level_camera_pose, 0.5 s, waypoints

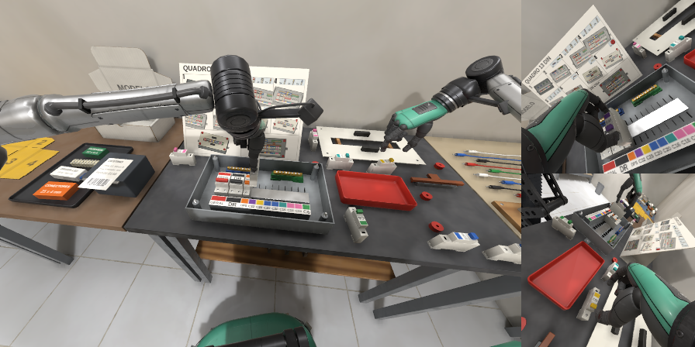R 413 315 420, 1 100 0, -100 1 -1, 35, tips 15 13 124, 15 81 125, 6 43 74, -10 40 66, -21 40 60. L -8 281 320, 0 100 0, -8 0 -100, 24, tips 15 -20 124, 15 -72 125, 6 -45 63, -10 -42 56, -22 -41 51. Base. Head -9 38. Camera 426, 1 72 70, 100 -2 0
R603579355501600500400501499035t500500500i500500500m500500500r500500500l500500500 L498570330500600500492500400024t500500500i500500500m500500500r500500500l500500500 B500500500 E500500

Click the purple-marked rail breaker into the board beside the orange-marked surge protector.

L499571330500600500490500400008t502479495i503521495
